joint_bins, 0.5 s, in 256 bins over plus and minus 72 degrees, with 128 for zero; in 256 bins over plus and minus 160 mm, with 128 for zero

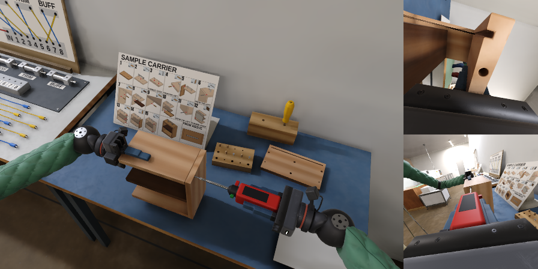R joints 30 61 -51 125 146 -34 94, 565 -106 251, 3 100 -2, 100 -3 0, 42. L joints 7 57 -21 121 141 -53 9, 571 205 246, 1 -100 1, 0 1 100, 16. Torso joints 754. Base. Camera 180 -124 931, 60 24 -76, 38 -93 0

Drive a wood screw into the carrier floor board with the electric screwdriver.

129 127 127 128 127 129 129 75 128 128 128 128 128 128 128 0 128 128 128 128
